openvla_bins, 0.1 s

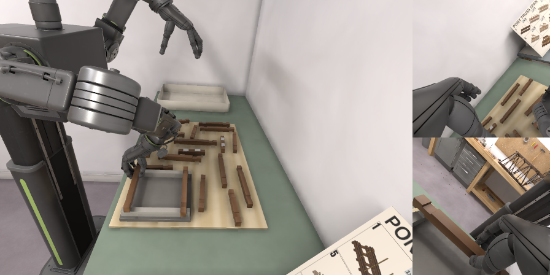R -226 119 713, -9 86 51, -99 -2 -14, 13, tips 13 24 104, 18 50 106, 3 50 105, -10 49 102, -23 47 92. L -73 -234 619, -8 85 52, -99 -13 7, 81, tips 13 10 103, 18 -89 104, 3 -90 105, -11 -90 102, -24 -88 86. Base. Camera 556, 8 -85 -52

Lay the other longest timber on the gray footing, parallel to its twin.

128 131 129 128 128 128 0 128 128 128 128 128 128 128 128 128 128 128 128 128 128 128 128 128 128 128 128 128 255 128 128 128 128 128 128 128 128 128 128 128 128 128 128 128 128 128 128
